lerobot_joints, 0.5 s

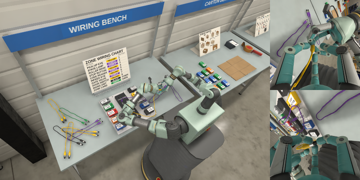R joints 53 39 -41 117 -122 104 4, 437 -81 148, 0 64 -77, -87 -38 -32, 13, tips 0 -16 131, 11 7 131, -13 7 131. L joints 64 31 -59 115 -110 70 -35, 439 -53 190, 0 -82 -57, 0 -57 82, 34, tips 0 25 146, 22 -13 147, -21 -12 146. Torso joints 377. Base. Camera -163 764 1332, 48 -42 -77, -58 -81 9
{"right_j1.pos": 53.3, "right_j2.pos": 38.6, "right_j3.pos": -41.3, "right_j4.pos": 117.4, "right_j5.pos": -122.0, "right_j6.pos": 103.8, "right_j7.pos": 3.5, "right_grip.pos": 9, "right_thumb_x.pos": 0.0, "right_thumb_y.pos": -15.8, "right_thumb_z.pos": 131.0, "right_index_x.pos": 11.3, "right_index_y.pos": 6.7, "right_index_z.pos": 130.5, "right_middle_x.pos": -12.8, "right_middle_y.pos": 7.2, "right_middle_z.pos": 131.0, "left_j1.pos": 63.8, "left_j2.pos": 31.2, "left_j3.pos": -59.0, "left_j4.pos": 115.5, "left_j5.pos": -109.9, "left_j6.pos": 70.4, "left_j7.pos": -35.0, "left_grip.pos": 24, "left_thumb_x.pos": 0.0, "left_thumb_y.pos": 24.8, "left_thumb_z.pos": 146.4, "left_index_x.pos": 21.7, "left_index_y.pos": -12.6, "left_index_z.pos": 146.8, "left_middle_x.pos": -21.1, "left_middle_y.pos": -12.5, "left_middle_z.pos": 146.2, "t1.pos": 377.3, "forward.pos": 0.0, "left.pos": 0.0, "turn_left.pos": 0.0}

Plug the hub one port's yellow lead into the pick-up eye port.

{"right_j1.pos": 53.2, "right_j2.pos": 38.6, "right_j3.pos": -41.3, "right_j4.pos": 117.4, "right_j5.pos": -122.0, "right_j6.pos": 103.8, "right_j7.pos": 3.5, "right_grip.pos": 0, "right_thumb_x.pos": 0.0, "right_thumb_y.pos": -5.9, "right_thumb_z.pos": 124.0, "right_index_x.pos": 7.3, "right_index_y.pos": 3.7, "right_index_z.pos": 128.5, "right_middle_x.pos": -1.8, "right_middle_y.pos": -3.8, "right_middle_z.pos": 120.0, "left_j1.pos": 62.3, "left_j2.pos": 30.5, "left_j3.pos": -60.2, "left_j4.pos": 115.0, "left_j5.pos": -111.5, "left_j6.pos": 69.3, "left_j7.pos": -35.1, "left_grip.pos": 24, "left_thumb_x.pos": 0.0, "left_thumb_y.pos": 24.8, "left_thumb_z.pos": 146.4, "left_index_x.pos": 21.7, "left_index_y.pos": -12.7, "left_index_z.pos": 146.8, "left_middle_x.pos": -21.2, "left_middle_y.pos": -12.6, "left_middle_z.pos": 146.1, "t1.pos": 377.3, "forward.pos": 0.0, "left.pos": -0.2, "turn_left.pos": 0.0}
